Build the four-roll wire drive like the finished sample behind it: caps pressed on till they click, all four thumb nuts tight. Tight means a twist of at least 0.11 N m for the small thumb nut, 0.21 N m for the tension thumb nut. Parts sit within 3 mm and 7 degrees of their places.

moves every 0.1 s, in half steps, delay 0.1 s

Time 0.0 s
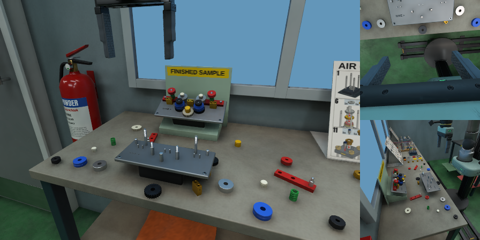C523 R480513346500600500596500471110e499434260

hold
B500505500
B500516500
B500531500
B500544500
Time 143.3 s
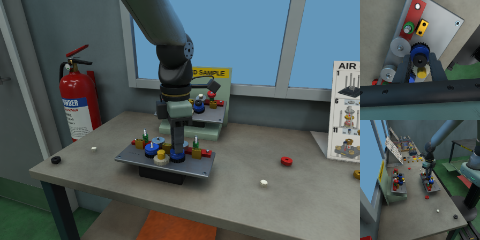C523 R497570360500600500534500406031e460449305

R500500500500394500500
R500500500500394500500
R500500500500394500500
R500500500500394500500
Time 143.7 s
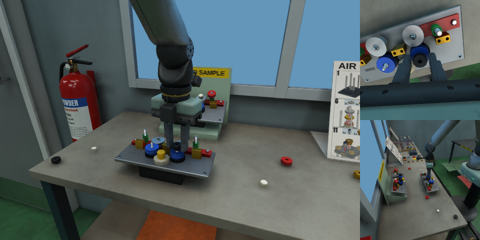C523 R497570359500600500592500461031e468447302

R500500500500394500500e523498494
R500500500500394500500
R498500501500394500500
R502500499500394500500
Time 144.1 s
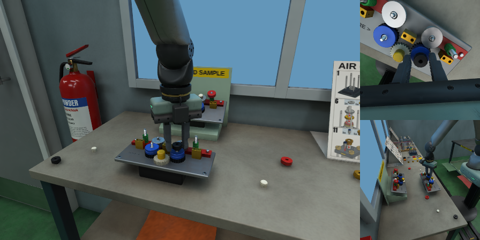C523 R497570359500600500591500541031e474446300

R500500500500394500500
R500500500500394500500
R500500500500394500500
R500500500500394500500
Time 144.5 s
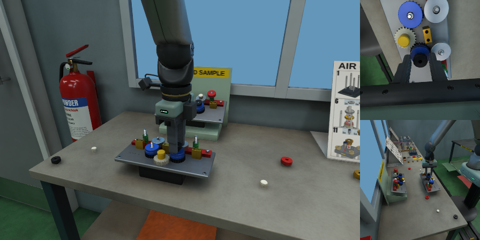C523 R497569359500600500532500595031e481446298

R500500500500394500500
R500500500500394500500
R500500500500396500500
R500500500500408500500
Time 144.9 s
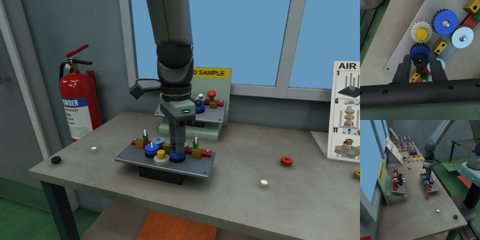C523 R497569359500600500453500588031e487447296

R500500500500426500500e515502494
R500500500500458500500
hold
hold
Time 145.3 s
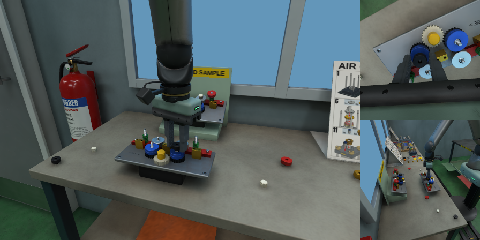C523 R497569359500600500419500558031e491447295

R500500500500502500483
hold
hold
hold
R500500500500504500500
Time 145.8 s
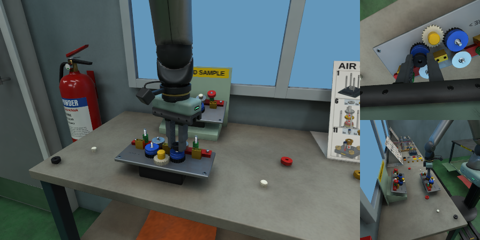C523 R497569359500600500419501559023e491447295

R500500500500526500500
R500500500500554500500
R500500500502580499500
R500500500502598499500
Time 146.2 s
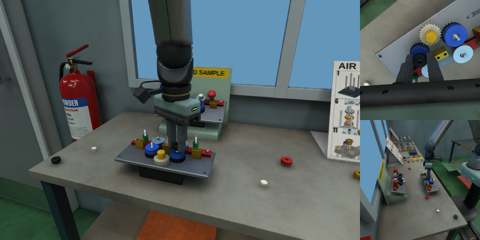C523 R497569359500600499433501575023e490447296

R500500500500604500500
R500500500500606500500
R500500500500606500500
R500500500500606500500
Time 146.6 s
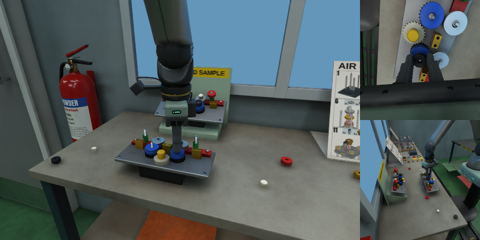C523 R497569360500600500506500600023e484446297

R500500500500606500500
R500500500500606500500e465500509
R500500500500608500500
R499500498499606498500
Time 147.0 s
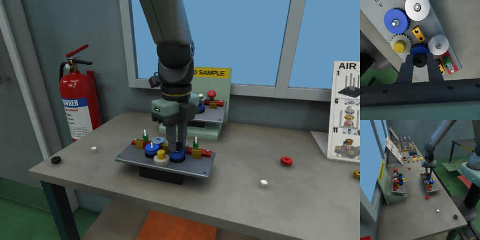C523 R497569360499600500577501564023e477446299

R499500498499606498500
R499500498500606500500
R499500498500606500500
R499500498500606500500
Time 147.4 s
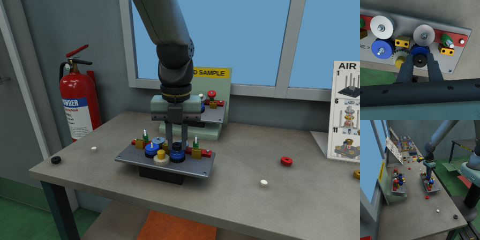C523 R497570360500600500599500487023e470447301

R499500498500606500500
R499500498498606501500
R499500498498608501500e460510514
R499500498500608500500
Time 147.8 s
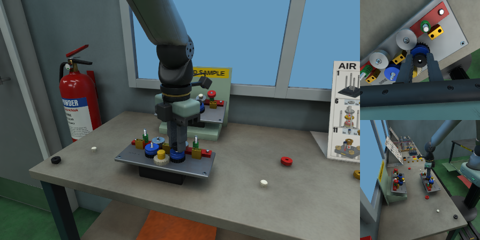C523 R497570360500600500558500418023e464448303

R499500498500606500500
R499500498500606500500
R500500500500606500500
R500500500498604501500
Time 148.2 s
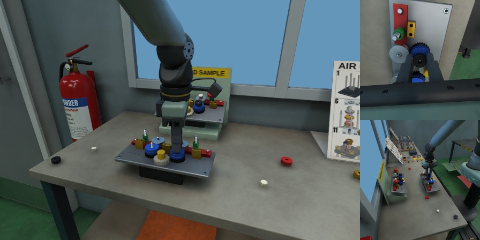C523 R497570360500600500479500402023e456450306

R500500500500588500500
R500500500500566500500
R500500500500536500500
hold
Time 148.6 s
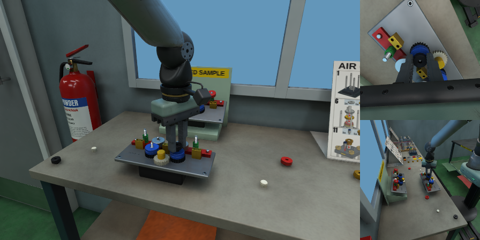C523 R497570359500600500423500437023e449453308

R500500500500502500500
hold
hold
R500500500500500500515
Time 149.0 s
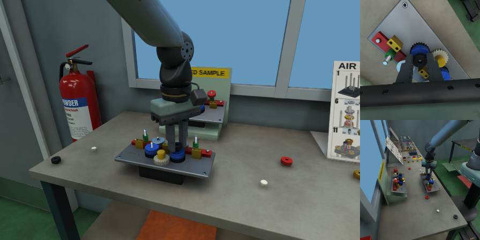C523 R497570359500600500419500441023e449454309

R500500500500500500508
hold
hold
R500500500500494500500
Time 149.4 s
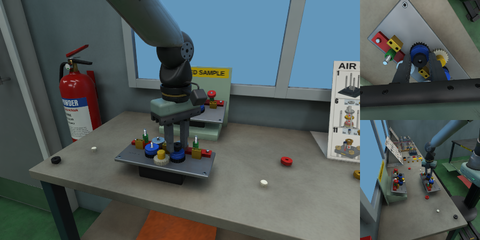C523 R497570360500600500419500441031e449454309

R500500500500466500500
R500500500500436500500
R500500500500414500500e525488492
R499500498500400500500
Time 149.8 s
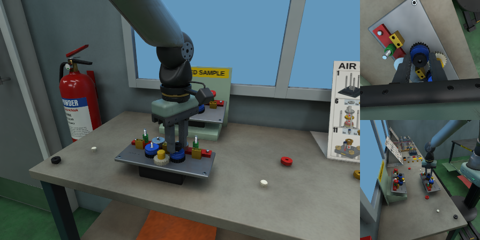C523 R497570360500600500437500422031e451452308

R500500500500394500500
R500500500500394500500
R500500500500394500500
R500500500500392500500
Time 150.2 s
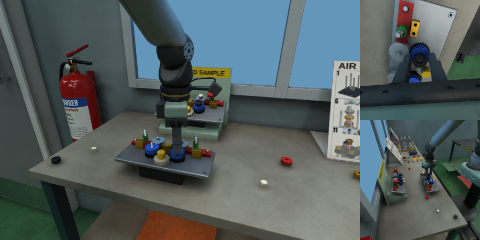C523 R497570359500600500512500401031e459449305

R500500500500392500500
R500498500500394500500
R500500500500394500500
R500500500500394500500
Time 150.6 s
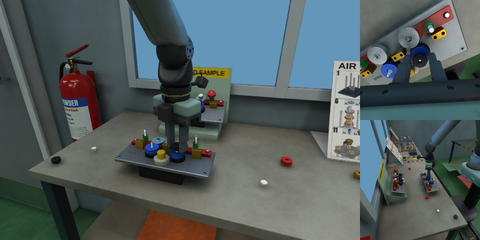C523 R497570359500600500581500442031e467447302

R500500500500394500500
R500500500500394500500e523498492
R500500500500394500500
R500500500500394500500
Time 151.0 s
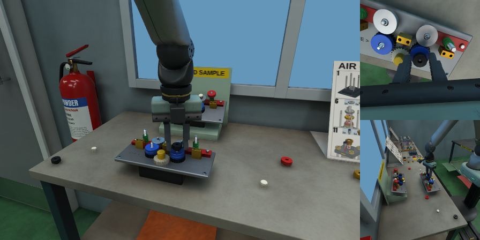C523 R497570359500600500598500520031e473447300

R502500499500394500500
R500500500500394500500
R498500501500394500500
R500500500500394500500
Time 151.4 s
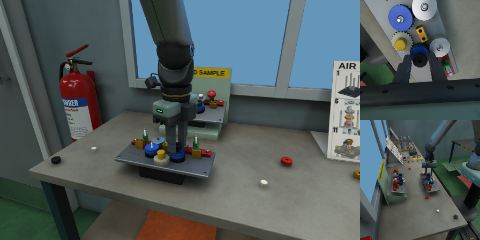C523 R497570359500600500552500586031e480446298

R500500500500394500500
R500500500500396500500
R500500500500406500500
R500500500500424500500
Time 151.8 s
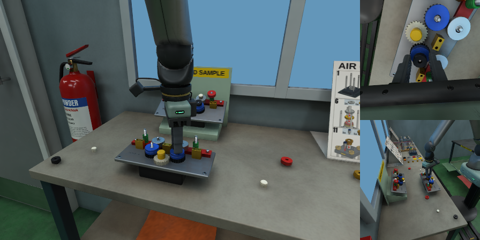C523 R497570360500600500473500596031e487447297

R500500500500456500500
hold
hold
R500500500500500500484
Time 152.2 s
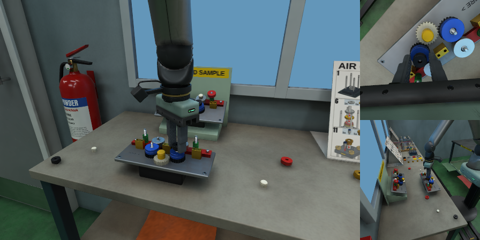C523 R497570360500600500440500580031e490447296

hold
hold
hold
R500500500500506500500
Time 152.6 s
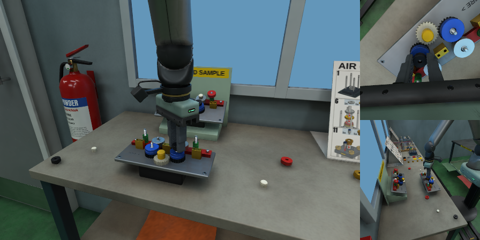C523 R497570360500600500440500580023e490447296

R500500500500528500500
R500500500500554500500
R500500500500580500500e471496508
R500500500500598500500
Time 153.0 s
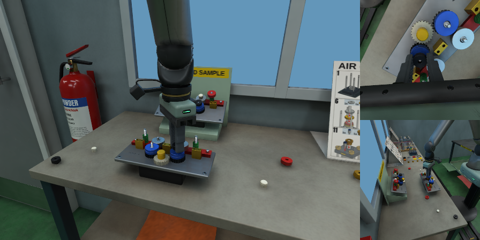C523 R497570360500600500467500594023e488447296

R500500500500604500500
R500500500500606500490
R500500500499606498500
R500500500499606498500
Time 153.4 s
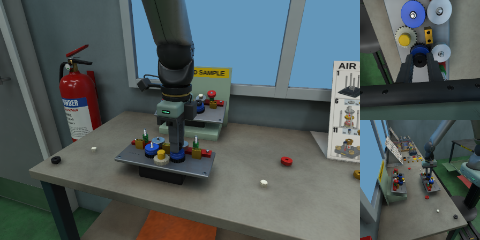C523 R497570360500600500545500589023e481446298

R500500500500606500500
R500500500500606500500
R500500500500606500500
R500500500500608500500e463502510
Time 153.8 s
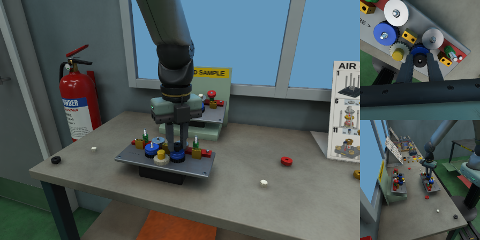C523 R497570360500600500596500528023e475447300

R500500500499608498500
R500500500499606498500
R500500500500606500500
R500500500500606500500
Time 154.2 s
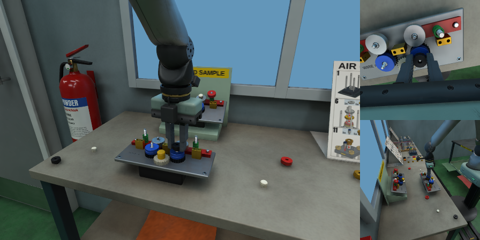C523 R497570360500600500585500448023e467447302

R500500500500606500500
R499500498500606500500
R499500498500606500500
R500500500500606500500
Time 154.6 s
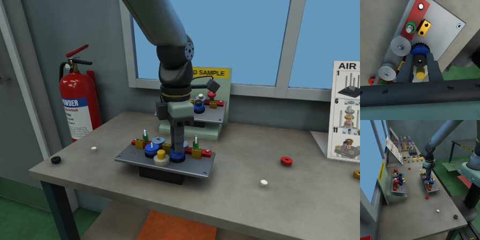C523 R497570360500600500520500402023e461449304

R500500500498606501500e459516517
R500500500500606500500
R500500500500606500500
R500500500500604500500
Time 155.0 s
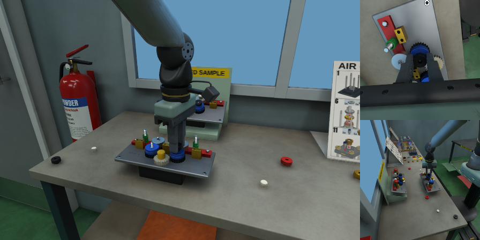C523 R497570360500600500442500419023e452452307

R500500500500588500500
R500500500500566500500
R500500500500536500500
R500500500500512500500
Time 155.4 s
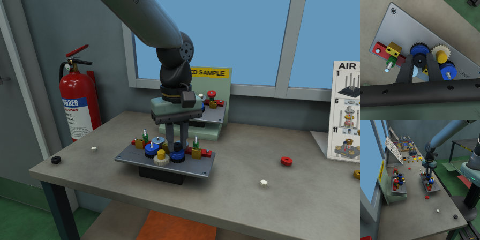C523 R497570360500600500406500465023e446455310

hold
hold
R500500500500500500515
R500500500500500500508
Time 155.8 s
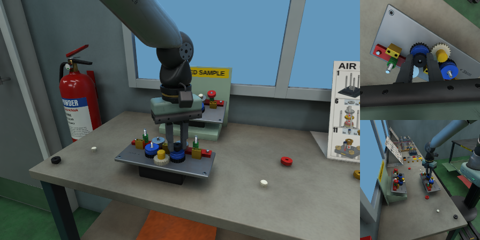C523 R497570360500600500405500468023e445456310

hold
hold
R500500500500494500500
R500500500500466500500
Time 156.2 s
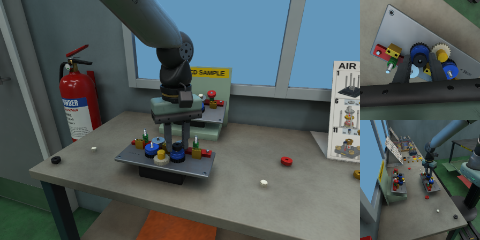C523 R497570360500600500406500467031e445456310

R500500500500436500500
R499500498500414500500
R499500498500400500500e532484488
R500500500500394500500
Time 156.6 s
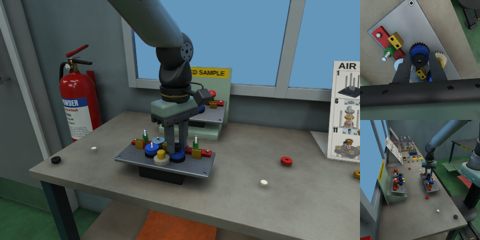C523 R497570359500600500436500423031e450453308

R500500500500394500500
R501498502500394500500
R500500500498394501500
R500500500500394500500
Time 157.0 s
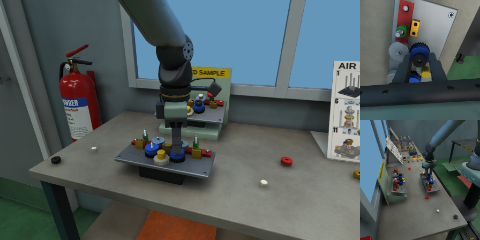C523 R497570360500600500512500401031e458450305

R500500500500394500500
R500500500500394500500
R500500500500394500500
R499500498500394500500
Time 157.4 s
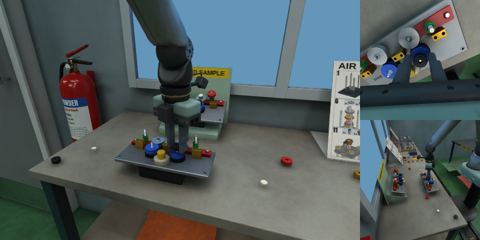C523 R497570360500600500581500442031e466448303

R500500500500394500500e525496493
R501500502500394500500
R500500500500394500500
R502498499500394500500
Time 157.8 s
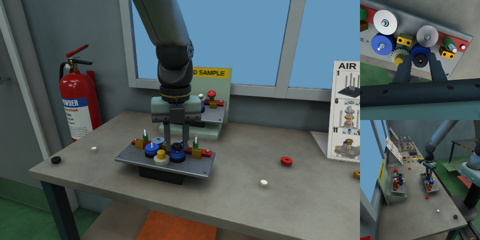C523 R497570360500600500598500520031e472447301

R500500500500392500500
R500500500500392500500
R500500500500394500500
R500500500500394500500
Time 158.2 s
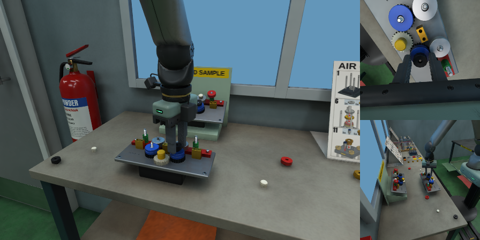C523 R497570359500600500552500586031e479446299

R500500500500396500500
R500500500500408500500
R500500500500424500500
R500500500500456500500
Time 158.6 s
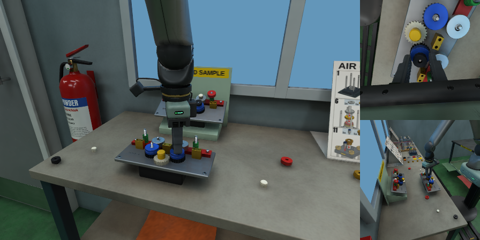C523 R497570359500600500480500598031e486447297

R500500500500486500500
hold
R500500500500500500484
hold
